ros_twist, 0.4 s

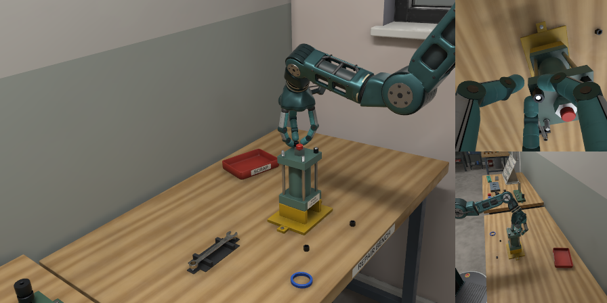R 539 198 210, 0 1 -100, -97 25 0, 21, tips 0 -18 152, 15 9 152, -18 10 154. Base. Camera -562 748 729, 87 -28 -41, -33 -94 -7

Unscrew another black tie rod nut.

twist: {linear: {x: -0.035, y: 0.028, z: 0.001}, angular: {x: 0.00, y: 0.00, z: 0.00}}
gripper: {position: 0.019}
thumb: {thumb_x: 0.000, thumb_y: 0.000, thumb_z: 0.000}
index: {index_x: 0.003, index_y: 0.000, index_z: 0.001}
middle: {middle_x: 0.000, middle_y: -0.002, middle_z: -0.002}
cmd_vel: {linear: {x: 0.000, y: 0.000}, angular: {z: -0.003}}
